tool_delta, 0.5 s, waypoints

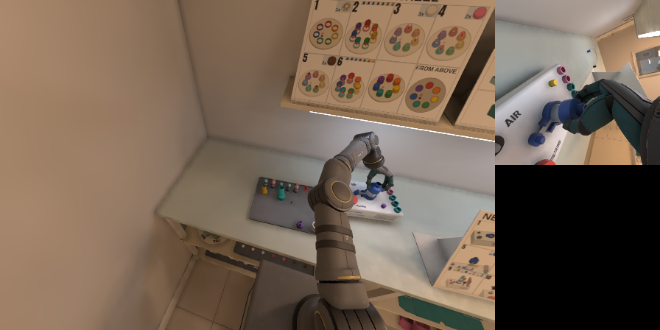R 514 608 417, -4 94 -33, 98 -2 -19, 35, tips 12 16 104, 19 64 105, 4 63 105. Base. Head 17 49. Camera 735, 0 75 66, 100 0 0

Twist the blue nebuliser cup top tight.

R500497503504498512485t504529491i499484497m500485496 B500500500
